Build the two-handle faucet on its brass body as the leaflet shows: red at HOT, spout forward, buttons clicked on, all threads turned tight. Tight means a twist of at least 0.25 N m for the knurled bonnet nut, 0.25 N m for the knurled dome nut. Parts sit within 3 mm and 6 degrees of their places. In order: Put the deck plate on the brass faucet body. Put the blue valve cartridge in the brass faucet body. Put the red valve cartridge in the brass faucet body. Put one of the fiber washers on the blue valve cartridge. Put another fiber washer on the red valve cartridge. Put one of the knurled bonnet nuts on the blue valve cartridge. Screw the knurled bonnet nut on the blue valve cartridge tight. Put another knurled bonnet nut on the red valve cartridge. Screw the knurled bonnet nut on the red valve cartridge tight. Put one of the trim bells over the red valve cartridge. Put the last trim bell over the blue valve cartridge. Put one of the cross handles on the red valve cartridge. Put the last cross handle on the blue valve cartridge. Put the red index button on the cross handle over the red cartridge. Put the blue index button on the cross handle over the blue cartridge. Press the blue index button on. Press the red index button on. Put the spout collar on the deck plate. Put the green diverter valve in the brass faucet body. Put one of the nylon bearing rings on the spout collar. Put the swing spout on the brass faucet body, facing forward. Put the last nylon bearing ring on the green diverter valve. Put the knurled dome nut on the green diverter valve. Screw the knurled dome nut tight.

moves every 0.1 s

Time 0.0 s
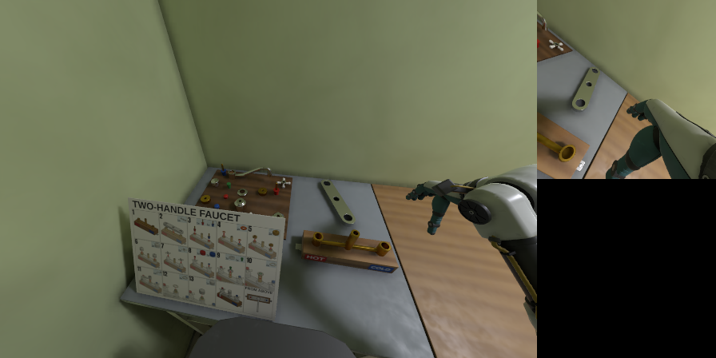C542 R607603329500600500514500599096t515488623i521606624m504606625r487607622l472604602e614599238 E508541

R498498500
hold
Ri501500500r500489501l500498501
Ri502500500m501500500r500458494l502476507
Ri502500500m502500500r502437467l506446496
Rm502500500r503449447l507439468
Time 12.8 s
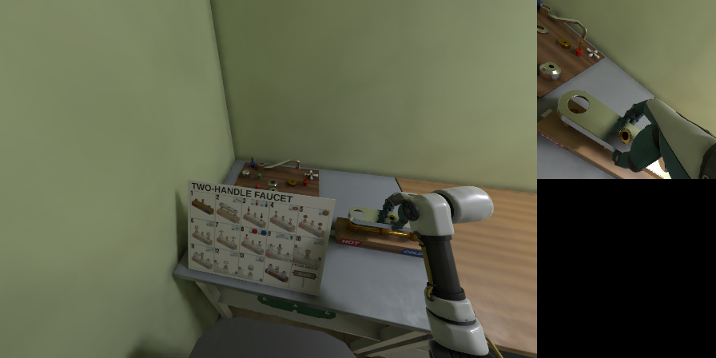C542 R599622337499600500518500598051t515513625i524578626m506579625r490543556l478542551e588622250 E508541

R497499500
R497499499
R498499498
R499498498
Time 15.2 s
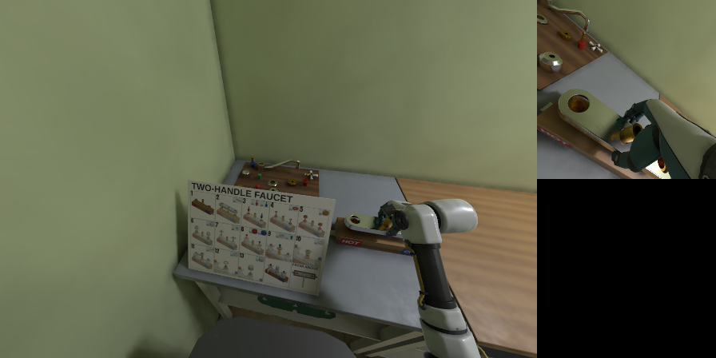C542 R598631337499600500518500598051t516513625i524579625m506579625r490543556l478542551e585625246 E508541

hold
Rt501522496i499489498
R499499500m500490497
R499501500
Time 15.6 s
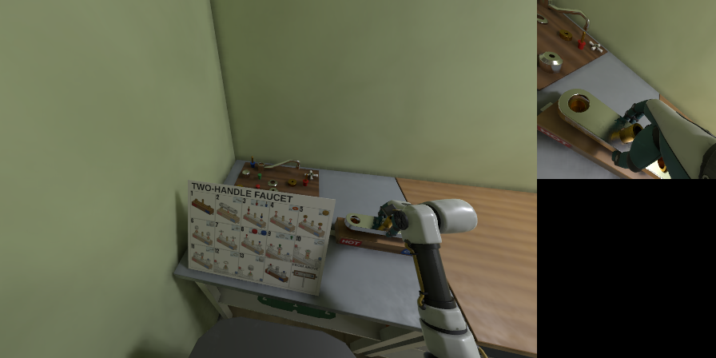C542 R599632337499600500518500598051t516513624i524579625m506578625r490543556l478542551e585625246 E508541

R500503499500499499500
R500503499
R500501500
hold
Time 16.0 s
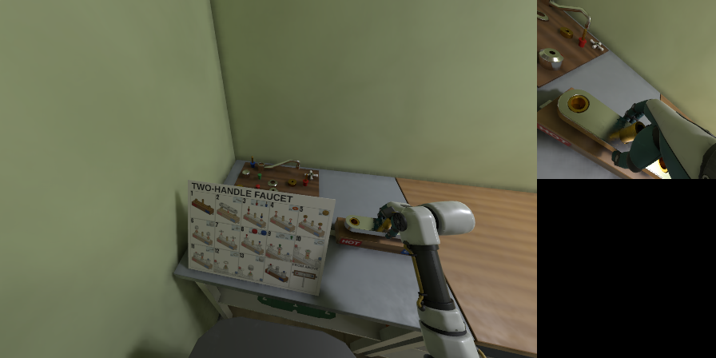C542 R599634337500600500517500598051t516513624i524578625m506578625r490543556l478542551e585625245 E508541

R499498501
R498498500
R497499500
R497499499
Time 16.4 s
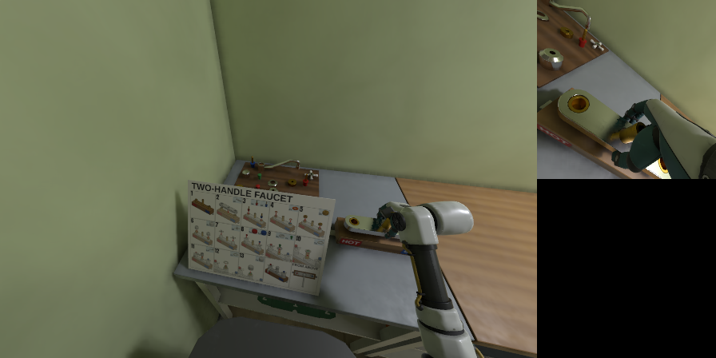C542 R598634337500600500518500598051t516512624i524578625m506578625r490543556l478542551e584625245 E508541

R498498498t500523496i499489499m500491498
R499498498
R500498498
R501498499
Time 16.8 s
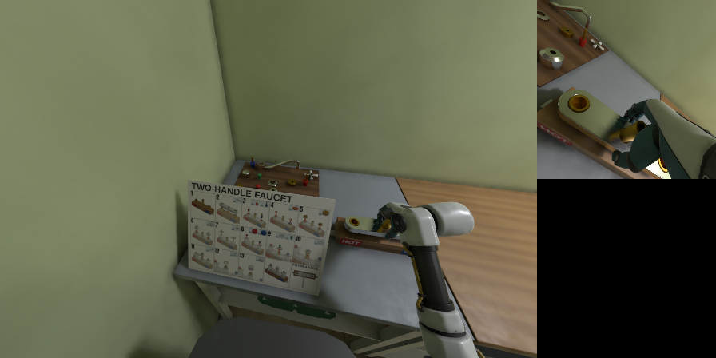C542 R599634336500600500518500598051t516513624i524579625m506579625r490543556l478542551e584625244 E508541

R500499500
hold
R498500500t500521497
hold
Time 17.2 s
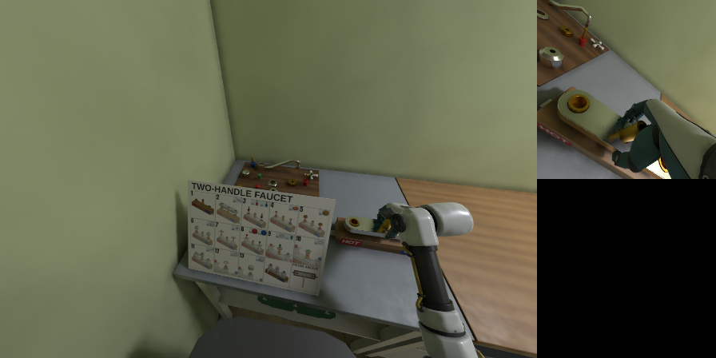C542 R599635337500600500518500598051t516513624i524578625m507578625r490543556l478542551e584626244 E508541

hold
hold
R499501500
R499505500
R499506500
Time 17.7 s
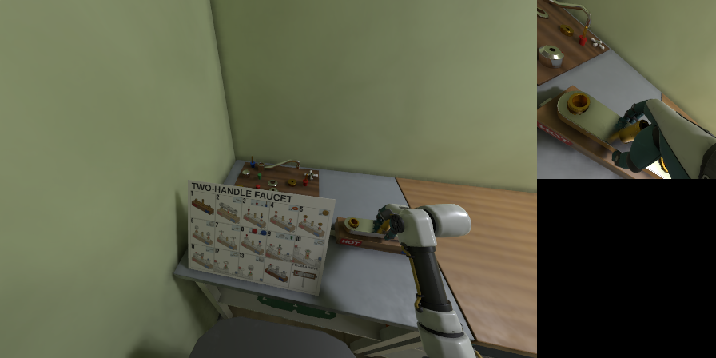C542 R599636337500600500518500598051t515513624i524578625m506578625r490543556l478542551e583626244 E508541

R499505499t500516498i499492499m500493499
Rt500506500i500497500m500498500
Rt500499500i500501500m500501500
R498498500t500497500i500503500m500503500
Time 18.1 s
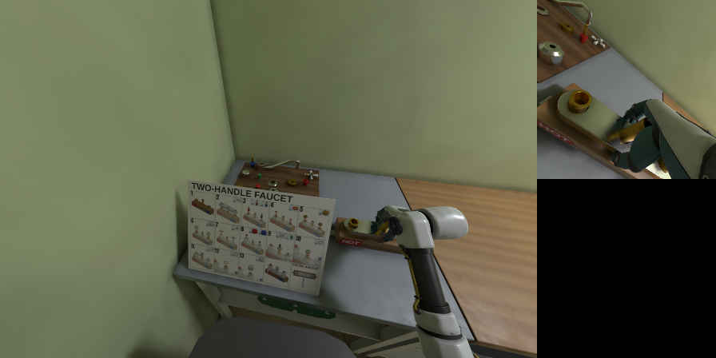C542 R599638337500600500518500598053t516511625i524579626m507579625r490543556l478542551e583627243 E508541

Rt500495500i500505500m500505500
Ri500506500m500505500r500499502l500498503
Rt500498500i500504500r500498506l500499503
Rr500499504l501498506
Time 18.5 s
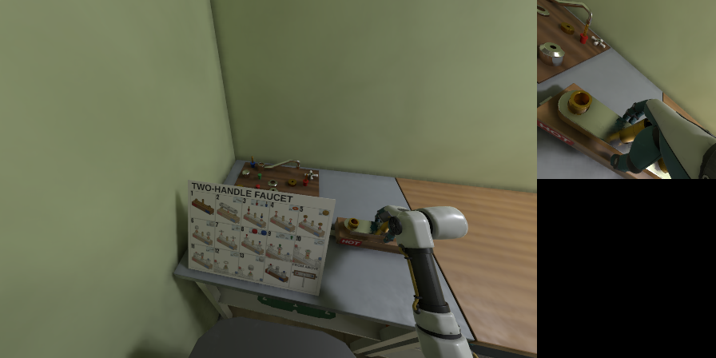C542 R599638337500600500518500598063t515507625i524585626m507585625r490541558l478541553e583627243 E508541

Rt500501500r500499503l501499503
Rr500500502l501498503
Rl501499503
Rr500500502
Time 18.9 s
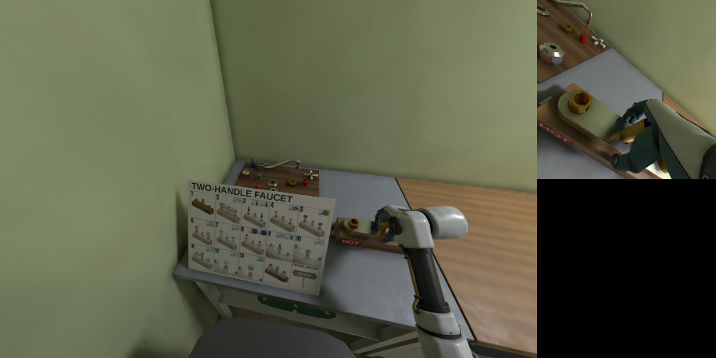C542 R599638337500600500517500598062t515508625i524585626m507585625r490541563l479539558e583627243 E508541

Rr500500502l500500502
Rr500500502
R499493500r500500502e502494499
R499485500l500500501e501485499
R499476500e501478499
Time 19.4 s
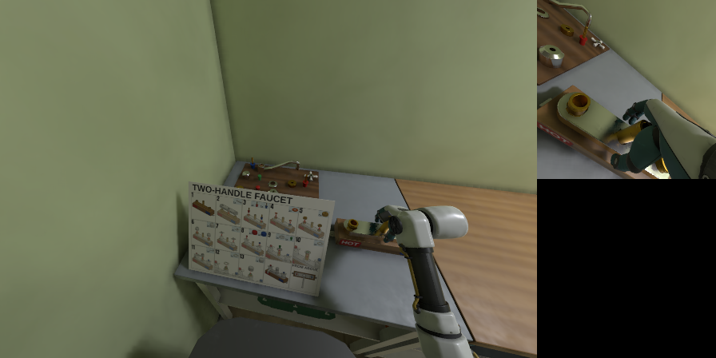C542 R599637337500600500517500598062t515508625i524585626m507585625r490541565l479539559e583626244 E508541

R499473499e501476500
R499474499e502477500
R499477499e501478499
R499480500e500479499
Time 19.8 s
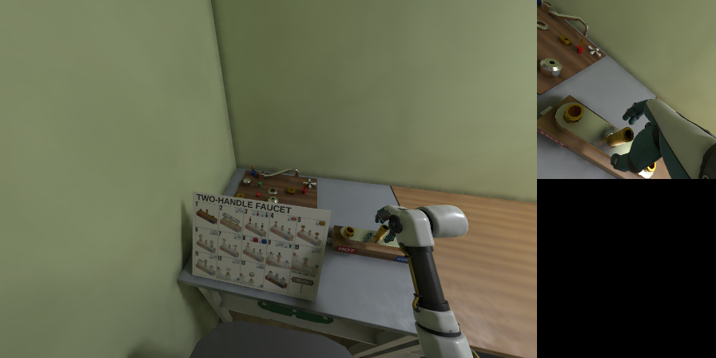C541 R599636339500600500518500598062t515508625i524585626m507585625r490541565l479539560e583626246 E508541

R499485500e499480497
R498492500e498486496
hold
hold
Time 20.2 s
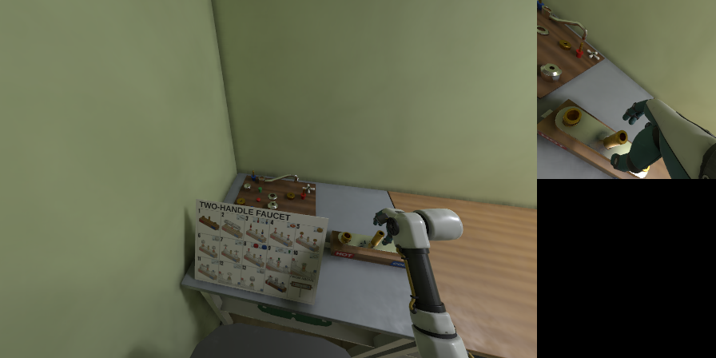C541 R599639340500600500517500598062t515508625i524585626m507585625r490541565l479539560e582627246 E508540

hold
hold
hold
E487500
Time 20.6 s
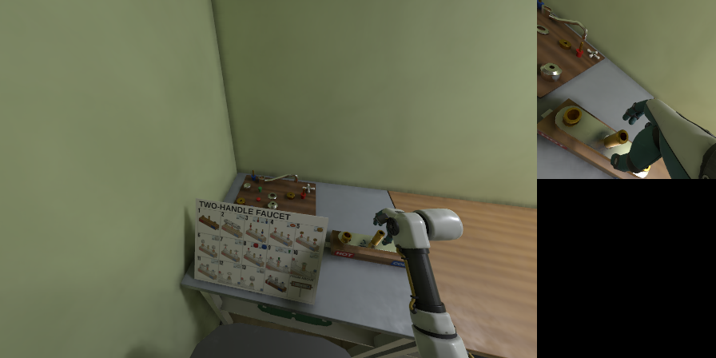C541 R599639340500600500517500598062t515508625i524585626m507585625r490541565l479539560e582627246 E508541

E461501
E428502
E396503
E373503
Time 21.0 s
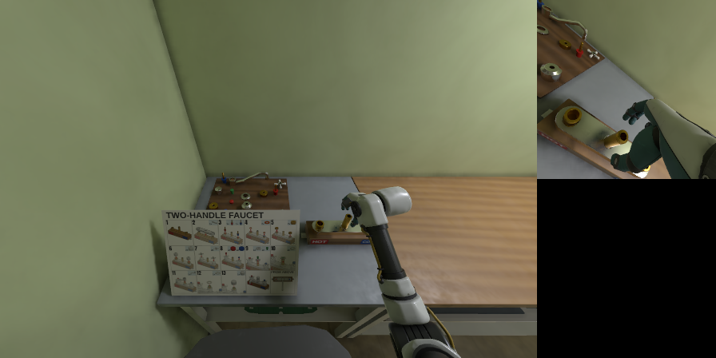C541 R568639361500600500492500600062t515508625i524585626m507585625r490541565l479539560e575627266 E494541

E364504
E370504
E389503
E420502
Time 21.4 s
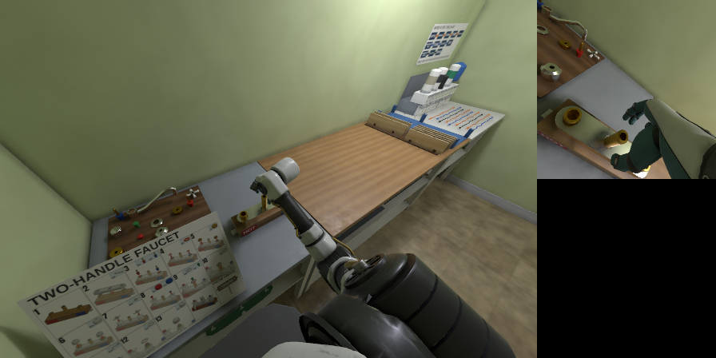C542 R487639377500600500440500580062t515508625i524585626m507585625r490541565l479539560e543627301 E461542

R500498499
hold
hold
hold
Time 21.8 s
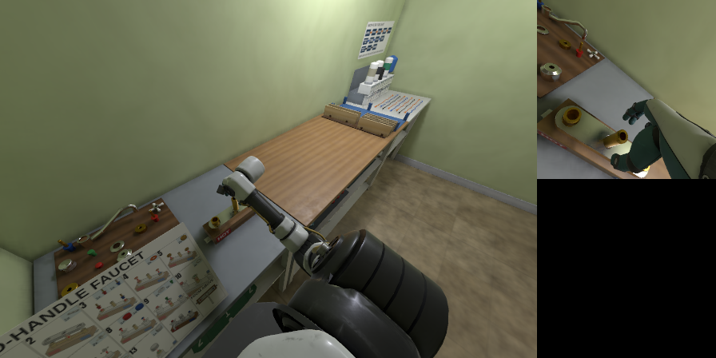C542 R464638374500600500428500570062t515508625i524585626m507585625r490541565l479539560e532626307 E452542

hold
hold
hold
R500488499
R502478502500501500500t500506500i500495500m500494500
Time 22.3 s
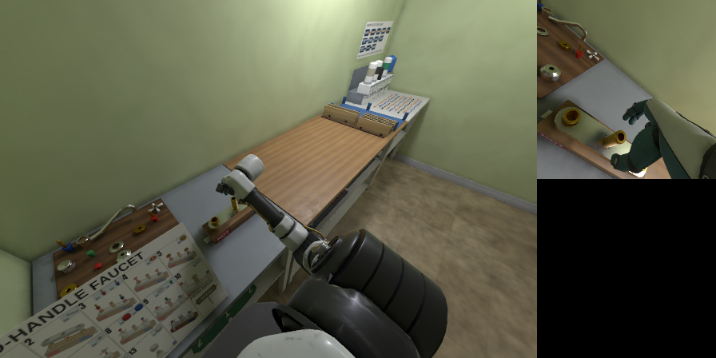C542 R464635374500600500428500570062t515508625i524585626m507585625r490541565l479539560e532626308 E452542

R511476512500506500500t500502500i500499500m500499500
R522478523500511500500t500509500i499496500m500496500r500500499l500501499
R533486533500515500500t499504500i500495500m500495500r500499501l501500500
R541491540500518500500i500495500
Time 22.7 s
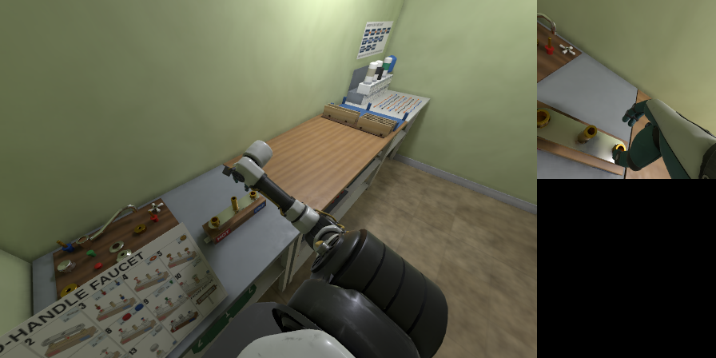C542 R476628386500600500442500582049t515515625i524580626m507579625r490540566l479539560e541618317 E452542

R545496540500520500500t500504500i500495500m500495500
R546499538500521500500t500504500i500496500m500496500
R547503535500522500500t500501500i500498500m500499500
R549505532501523500500t501510498i500494499m500494499r500501498l500501498
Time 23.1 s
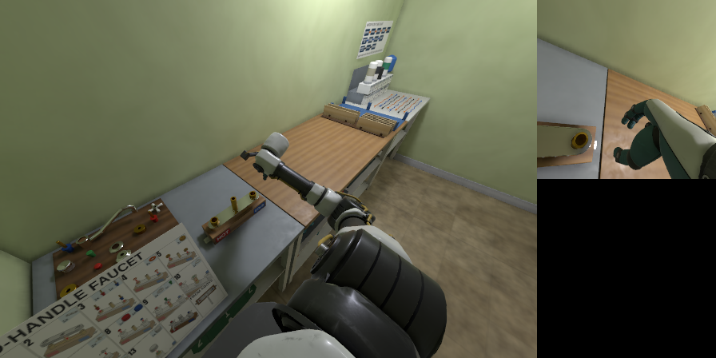C542 R496629402500600499471501596042t515518625i524576626m507575625r490540566l479539560e556605324 E452542

R551508529501524499500t500500499i500499500m500499500r500501500l499500500
R553510527501524499500t499500500
R550512521501523500500t499496501m500502500r500500501l500500501
R547514516500522500500
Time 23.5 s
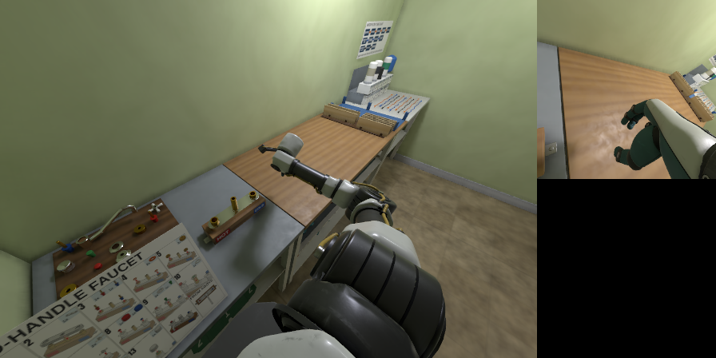C542 R519635414500600500507500600040t515519624i524574626m507574625r490541566l478539560e566596325 E452542

R534514509500515500500m500501500
R520511504501509499500
R508505500501504499500
R501501499
